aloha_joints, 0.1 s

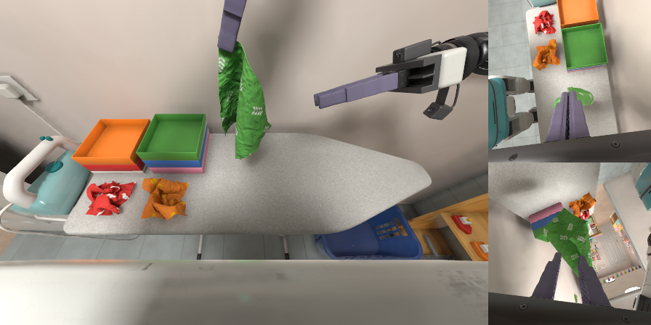R joints 88 72 -82 103 -26 64 -40, 432 -157 1149, 1 93 -36, -86 19 48, 30. L joints 138 -8 -112 54 -47 114 -37, 430 25 1252, 0 31 -95, 100 0 0, 2. Torso joints 385. Base. Head 0 55. Camera 142 0 1343, 57 0 -82, 0 -100 0
[2.416, -0.133, -1.953, 0.940, -0.817, 1.996, -0.641, 0.01, 1.535, 1.264, -1.423, 1.793, -0.460, 1.121, -0.705, 0.23, 0.385, 0.000, 0.000, 0.000, 0.001, 0.959]

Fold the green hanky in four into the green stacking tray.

[2.416, -0.133, -1.953, 0.941, -0.817, 1.995, -0.641, 0.00, 1.552, 1.275, -1.437, 1.790, -0.463, 1.134, -0.560, 0.23, 0.385, 0.000, 0.000, 0.000, -0.001, 0.958]
